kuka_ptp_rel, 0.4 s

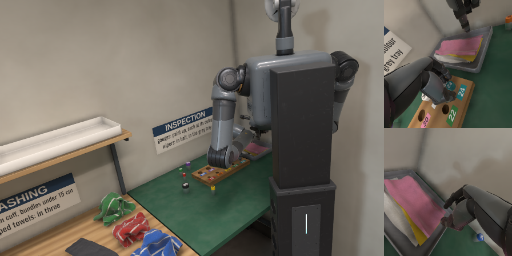R joints 19 8 -57 88 -20 -89 98, 512 6 113, 10 6 -99, 82 -56 5, 11, tips 17 27 124, 25 66 125, 6 43 74, -13 40 67. L joints -24 16 -32 114 -18 -52 36, 405 151 59, 3 -3 -100, -100 1 -3, 35, tips 17 -21 123, 26 -72 125, 6 -72 125, -13 -40 66. Torso joints 789. Base. Camera -1007 341 770, 94 4 -34, -1 -99 -13

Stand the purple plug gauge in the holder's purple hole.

R: GRIP(11.7)
L: PTP_REL {A1 -1.15, A2 4.85, A3 5.09, A4 5.65, A5 7.85, A6 -2.34, A7 -3.12}
L: GRIP(41.9)
L: SET_thumb({thumb_x 0.1, thumb_y 6.2, thumb_z 0.0})
L: SET_index({index_x 0.7, index_y -6.0, index_z 0.0})
L: SET_middle({middle_x 0.0, middle_y -5.7, middle_z 0.0})
